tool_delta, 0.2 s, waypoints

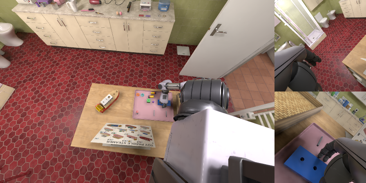R 268 957 316, 0 100 0, -8 0 -100, 71, tips 15 4 124, 24 90 125, 5 90 126, -11 40 66, -27 38 59. L -181 282 -306, 0 100 0, 94 0 -35, 96, tips 15 12 123, 26 -105 124, 5 -106 125, -16 -106 122, -40 -102 103. Base. Head -69 65. Camera 980, 0 91 42, 100 0 0

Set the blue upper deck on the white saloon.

R500500500500500500487t500506500i499491500m500492500r500500500l500500500 L500500500 B500500500 E500500
